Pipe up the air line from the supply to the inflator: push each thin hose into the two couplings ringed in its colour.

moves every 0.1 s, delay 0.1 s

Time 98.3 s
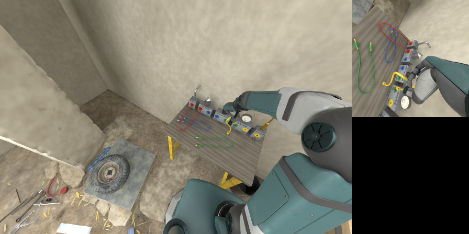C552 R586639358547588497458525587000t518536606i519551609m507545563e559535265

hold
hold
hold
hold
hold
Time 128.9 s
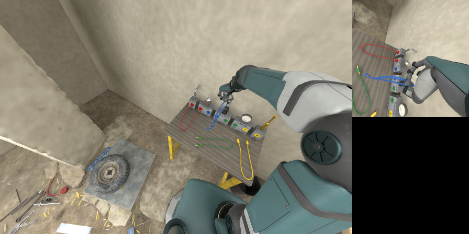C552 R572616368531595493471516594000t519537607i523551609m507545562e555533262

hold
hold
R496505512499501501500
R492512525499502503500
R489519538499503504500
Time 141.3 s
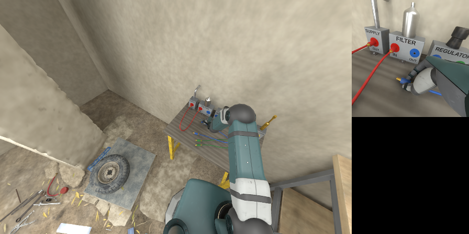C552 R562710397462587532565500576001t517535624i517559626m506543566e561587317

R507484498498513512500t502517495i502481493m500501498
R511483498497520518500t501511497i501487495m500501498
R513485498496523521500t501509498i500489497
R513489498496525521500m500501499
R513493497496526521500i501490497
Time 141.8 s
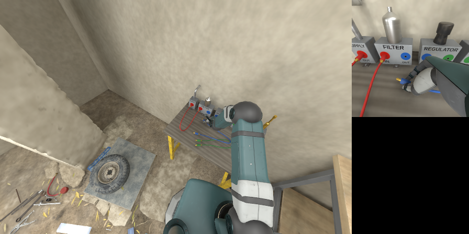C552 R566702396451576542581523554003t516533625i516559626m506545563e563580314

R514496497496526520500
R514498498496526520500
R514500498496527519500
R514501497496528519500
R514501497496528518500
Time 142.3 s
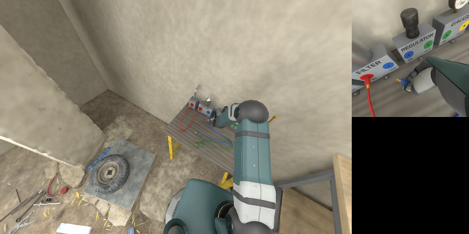C552 R573700395451561562582556510004t516533625i516559626m506545562e566578313

R513501497496528518500t503511497
R513501498496528517500
R513501499496529516500
R512501499496527515500
R510500501497523512500
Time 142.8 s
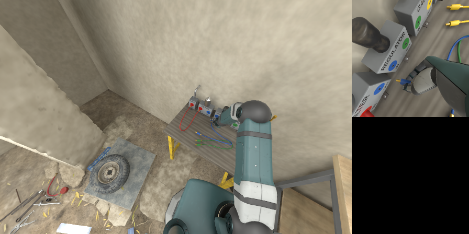C552 R580701395470553579555578469003t516533625i516559626m506545562e567578312

R507500501498516508500
R504500501499508504500
hold
hold
hold
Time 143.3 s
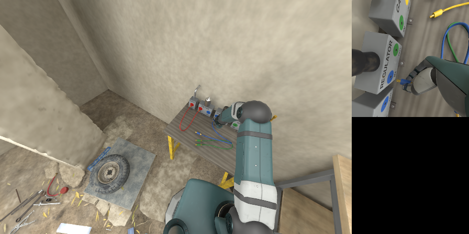C552 R583701396481552583540581458003t516533625i516559626m506545562e568579313

R505498503500501500500t504510497
R510496505
R508497504500501500500
hold
hold
hold
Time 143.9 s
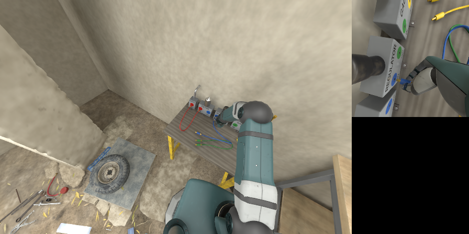C552 R586699397482552583539581457003t517534625i516559626m506545562e569579313

hold
R501499500
R502499500
R503498502
R503499504500501500500
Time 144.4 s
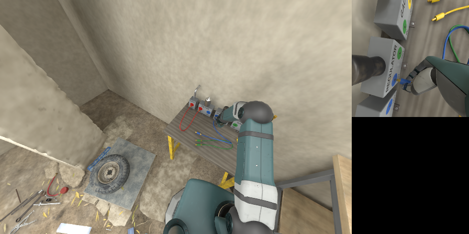C552 R586699397482552583540581457003t517534625i516559626m506545562e569579312

R501503504
R500506503500500500500
R501501502
R502495501
R503496502t503511497i501488496
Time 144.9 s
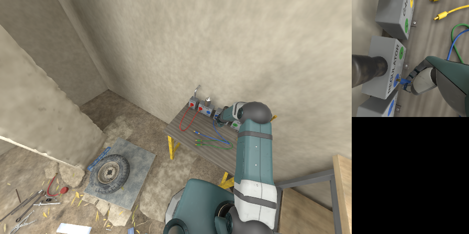C552 R587699399482552583539581457003t517534625i516559626m506545562e569580313

R502501503t503513496i501486495
Rt503510497i501489496
Rt504511497
Rt504513496i502487495
Rt504515495i502485494
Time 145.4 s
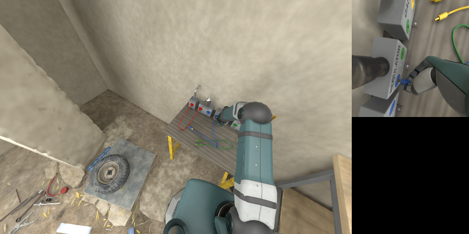C552 R587700399482552583539581457003t516534625i516559626m506545563e569581313

Rt504519493i503481492
R501501501t505527489i505474488
R502502502t506529488i506472487
R503501504500501500500
R503500505
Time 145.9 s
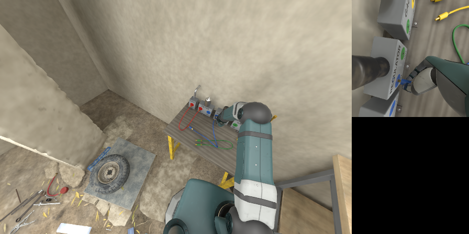C552 R588700400482552583539581457002t515534624i516558625m506545563e570581314

R504499506
R505499507
hold
hold
hold
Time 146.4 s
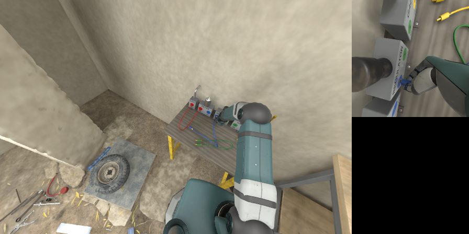C552 R589700401483553583539581457002t515535624i516559626m506545563e570582314

R502500502t506521492i504478491
R501501501t502507498i501492498
R501501501t500499500i500501500
R500501500t500497500i499503500
R498502497502498499500t500495500i499504499
R494503493505496497500t501494500i499506499m500499505
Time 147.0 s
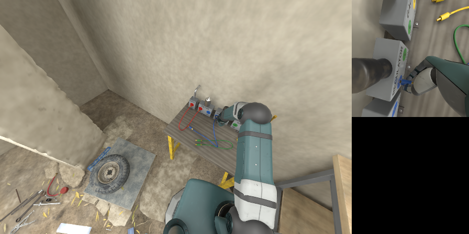C552 R588700400483552584539582457006t514532624i516562626m506545563e570581313

R492503490506495496500m500499504
R492503490506495496500t501498500i500502500m500499507
R495502494m500500504
Rm500501504
R500500500500500500500m500501503
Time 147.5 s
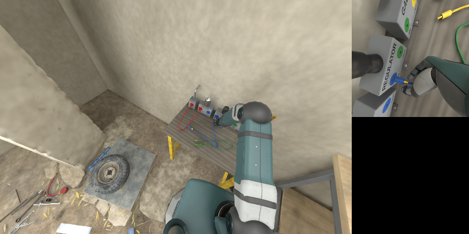C552 R585701397479546586546582467013t515527624i515566625m506544569e569580313

Rm500500502
Rt500505500i500495500m500499504
R501499499m500499503
Rt500505500i500495500
R501499499t500504500i501495500
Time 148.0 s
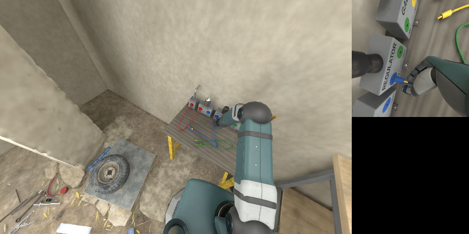C552 R586701396479546586546582467006t515531624i515562625m506543574e569580313

Rt500504500i501495500
Rt500504500i501495500
Rt499505500i500495500
Rt500503500i500499500
Rt501509497i502490496m500500499
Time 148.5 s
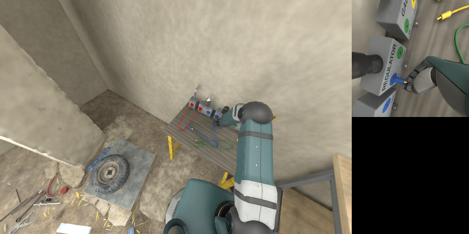C552 R586701396479546586546582467000t515536625i516557626m506543574e569580313

R500498502t502520492i504479491m500500497
R500497504t503527488i505472487
R501497506m500500497
R504496509m500500497
R506496512501501500500m500500497
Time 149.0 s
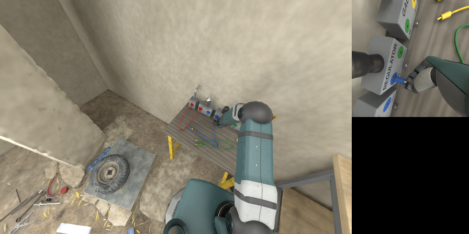C552 R586700397479547586546582467000t514538624i516556626m506544571e569580313

R507495514m500500497
R506495514m500500497
hold
Rm500500497
hold
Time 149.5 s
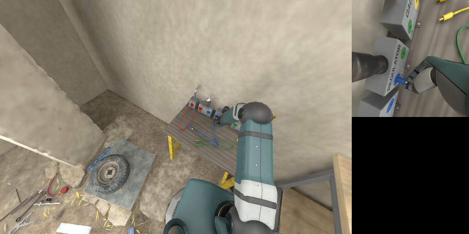C552 R587700399480547586546582466000t512539624i516557626m506544567e570580313

Rm500500497
hold
R503497509
R501498505m500501499
R499500501
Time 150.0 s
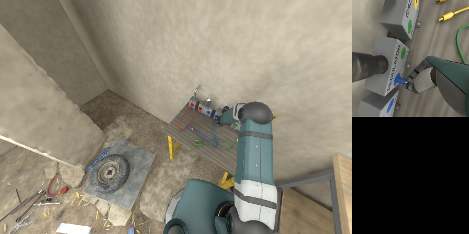C552 R587700399480547586546582466000t512539624i516556626m507544563e570580313

R497501498502499499500
R496501496
R496501497
hold
hold
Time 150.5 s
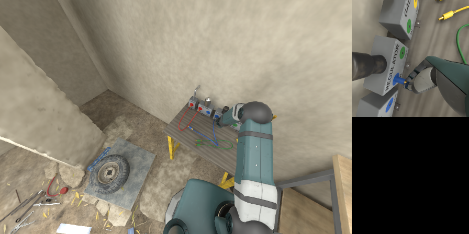C552 R586700398479545587546583468000t514538624i517555626m507545563e569580313

R497500497
R497499495t503517493i503482492m500500502
R499495488t501501498i500499497m500500504
R500491480t500489500i498511499m500498508
R496488475501495496500t499487500i497514500m500499509
R491488478503489493500i498513502
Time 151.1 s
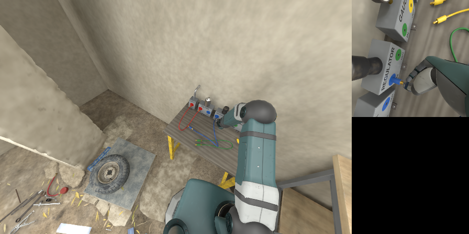C552 R585697391478545586549582469007t515531624i516563625m507543571e569575310

R483492484504482488500t500495501m500500502
R476495489504476485500i500501500m500500501
R472498493505474482500
R472499494506474482500
R471499494506475481500
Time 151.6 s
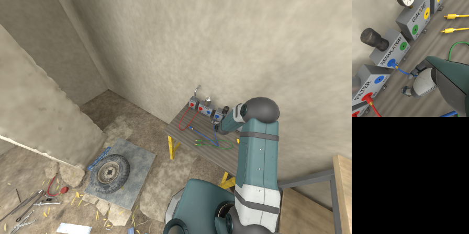C552 R573694385457548577576565502015t515526625i515568625m507543574e565571309

R471499494506475481500
R471499494506475480500
R470499494506476480500
R469499494506476480500
R469501493506477479500
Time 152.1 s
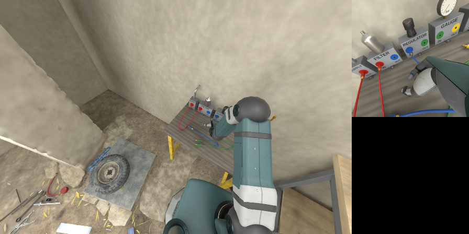C552 R558694381446559560584532543014t515526625i515568625m507543574e559572310

R467507494507477479500
R466515493507478480500
R470521494506482484500
R477523495504488489500
R487516497502494495500
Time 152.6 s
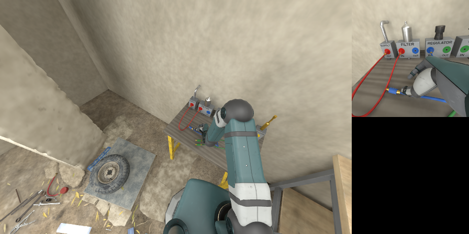C552 R543703377448571548569501572014t515526625i515568625m507543574e552580315

hold
hold
R500500500500500500500
hold
R499501501
R493504505500499500500
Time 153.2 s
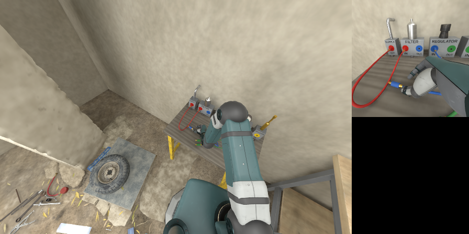C552 R542704377448571548568500574014t515526625i515568625m507543574e551582316

R488509510500498500500
R486512511500497500500
R488513510
R491512508500498500500
R493510506
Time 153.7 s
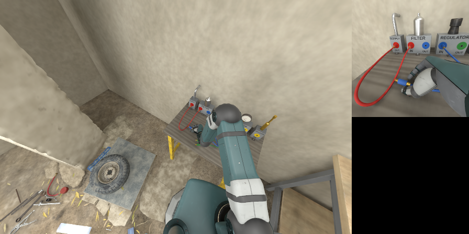C552 R536710382446571546565500576014t516526625i515568625m507543574e548588318

R496506503
R498506501500500500500
R499506500
Rt497499500
Rt497505500i499498501
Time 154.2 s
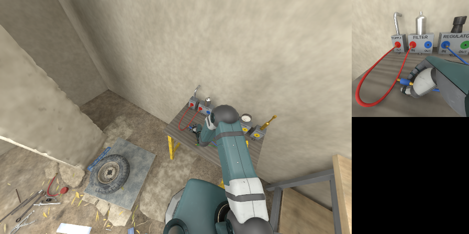C552 R535710383446570546564499577013t517527625i516567625m507543574e547590319

hold
Rt498506499i500497500
Rt498506500i500494500
Rt498506500
Rt498505500
Rt498507499i500492499
